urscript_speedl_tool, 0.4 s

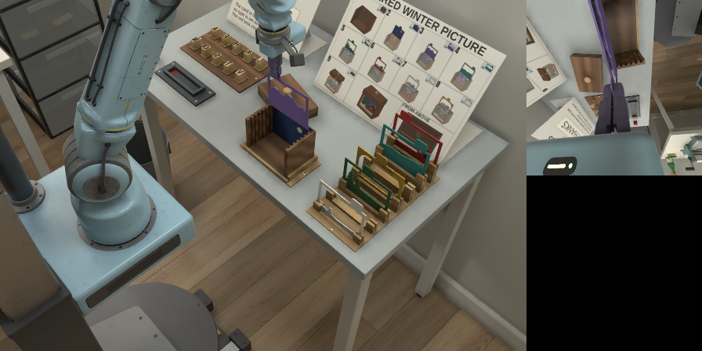R 16 810 973, 3 100 -4, -74 0 -68, 1. Camera 1040, -1 77 64, 100 1 0

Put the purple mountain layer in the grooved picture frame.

speedl(in_tool([-0.004, -0.001, 0.042, 0.00, -0.02, 0.00]), a=5)
rq_move(255)
